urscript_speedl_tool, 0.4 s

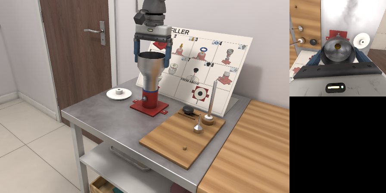R 30 207 687, -1 100 -1, -90 0 44, 102. Camera 1241, 1 45 89, 100 -3 0

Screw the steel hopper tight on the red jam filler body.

speedl(in_tool([-0.001, 0.002, 0.001, 0.00, 0.02, 2.03]), a=5)
rq_move(42)
